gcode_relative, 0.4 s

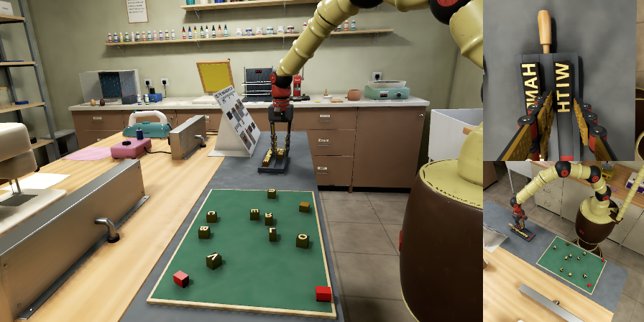R 639 -337 47, 0 1 -100, -97 -24 0, 32. Base. Camera 246 772 400, 43 -84 -32, -89 -45 -4

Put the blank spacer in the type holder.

G91 G1 X-1.6 Y4.1 Z26.6 A0.0 B0.0 C0.5 S35.6
